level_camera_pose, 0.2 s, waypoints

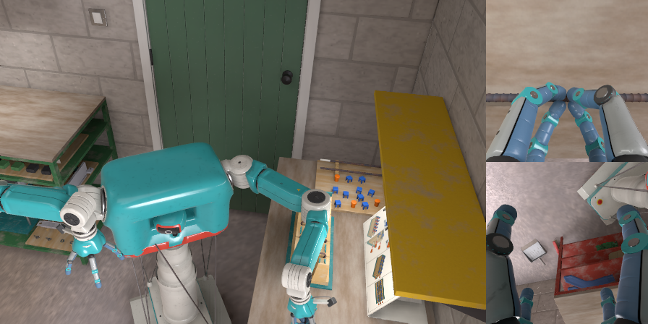R -401 998 788, 0 100 0, 93 0 36, 126, tips 0 -73 123, 72 0 123, 0 72 123, -72 0 123. L 205 1205 739, 21 98 -3, 55 -15 -82, 7, tips 0 10 121, 11 0 122, 0 -11 122, -11 0 122. Base. Camera 1287, 1 62 78, 100 -1 0
R400750447500600500593500536126t500500500i500500500m500500500r500500500 L551801435521598497555485418007t500500500i500500500m500500500r500500500 B500500500

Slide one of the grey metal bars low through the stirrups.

L553804446520598497555486418000t500473476i460500458m500539459r540500457
